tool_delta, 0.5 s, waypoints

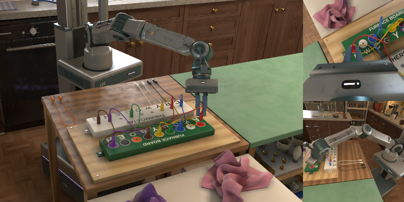R 212 691 1165, 2 82 -57, -100 0 -3, 10. Base. Camera 770, 2 49 87, 100 -5 0

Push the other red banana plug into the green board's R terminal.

R494499510500500500490 B500500500
